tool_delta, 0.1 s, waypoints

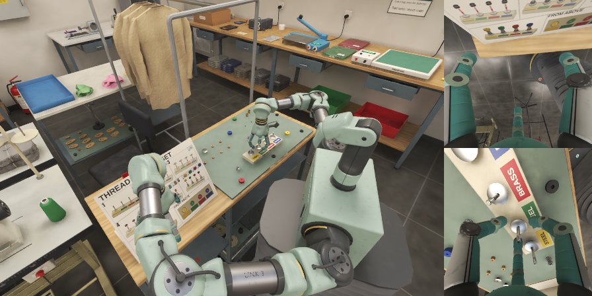R 178 804 938, 0 100 0, -26 0 -97, 44, tips 0 -30 147, 26 15 147, -26 15 147. L -203 658 404, 0 100 0, 36 0 93, 142, tips 0 82 147, 71 -41 147, -71 -41 147. Base. Camera 1664, -2 66 75, 100 3 0

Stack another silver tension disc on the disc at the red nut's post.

R461510445500499502501t500500500i501500500m500500500 L500500500500500500500 B500500500
